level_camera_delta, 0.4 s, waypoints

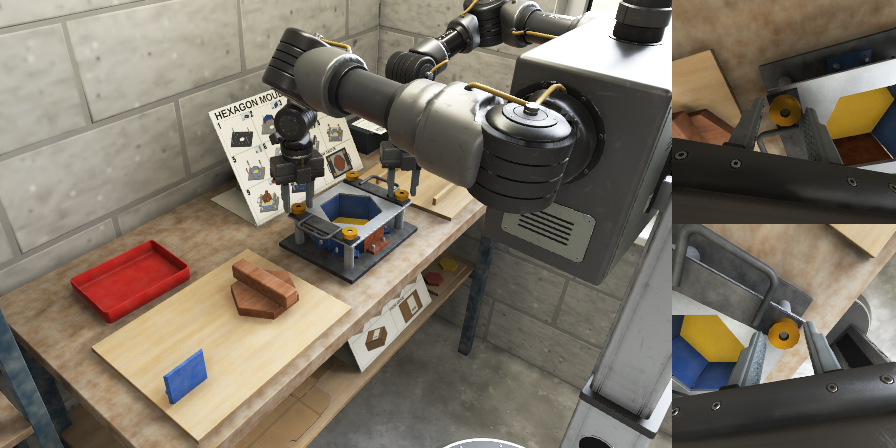R 166 664 1112, 0 100 0, 100 0 7, 43. L -77 665 1047, -1 100 0, 92 1 39, 43. Camera 786, 1 57 82, 100 -1 0

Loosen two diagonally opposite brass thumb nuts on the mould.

R500500500500604500500 L500500500500604499500
